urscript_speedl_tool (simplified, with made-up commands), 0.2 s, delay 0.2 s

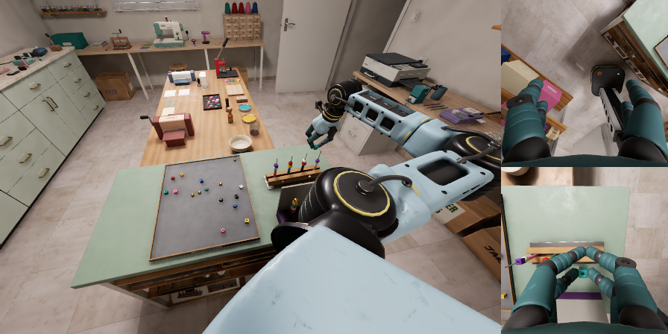R 252 434 558, -6 97 25, 97 1 23, 0, tips 19 -5 130, 19 8 131, -19 11 131, -19 -16 131. L -471 261 -135, 0 100 0, 58 0 81, 112, tips 19 66 131, 19 -66 131, -19 -66 131, -19 66 131. Base. Head -54 46. Camera 620, 0 72 70, 100 0 0

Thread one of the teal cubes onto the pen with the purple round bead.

right: speedl(in_tool([-0.006, 0.006, 0.006, 0.00, 0.00, 0.00]), a=5)
right: rq_move(255)
right: set_thumb([0.000, 0.000, 0.000])
right: set_index([0.000, 0.000, 0.000])
right: set_middle([0.000, 0.000, 0.000])
right: set_ring([0.000, 0.000, 0.000])
left: speedl(in_tool([0.000, 0.000, 0.000, 0.00, 0.00, 0.00]), a=5)
left: rq_move(0)
left: set_thumb([0.000, 0.000, 0.000])
left: set_index([0.000, 0.000, 0.000])
left: set_middle([0.000, 0.000, 0.000])
left: set_ring([0.000, 0.000, 0.000])
set_base([0.000, 0.000, 0.00])
set_head([0.00, 0.00])
